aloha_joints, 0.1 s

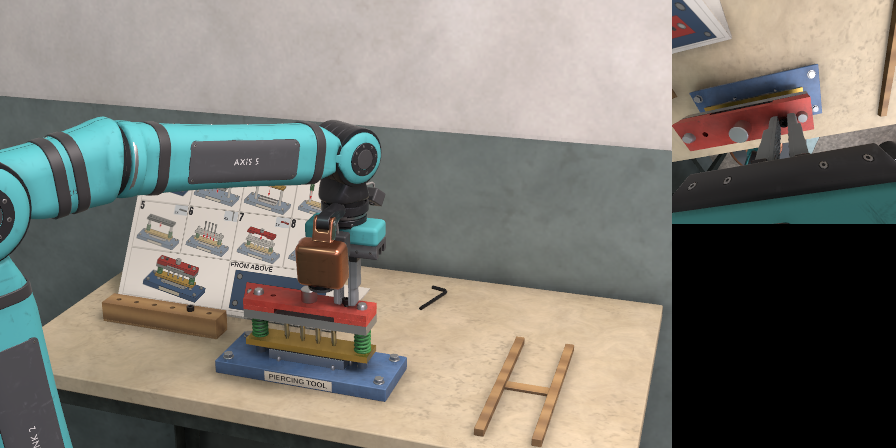R joints 26 -12 112 0 80 149, 482 -206 138, 0 0 -100, 8 -100 0, 12. Camera -814 -769 776, 86 38 -35, 40 -92 -1
[0.457, -0.212, 1.958, 0.002, 1.391, 2.609, 0.10]

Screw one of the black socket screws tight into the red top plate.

[0.458, -0.212, 1.959, 0.001, 1.391, 2.620, 0.00]
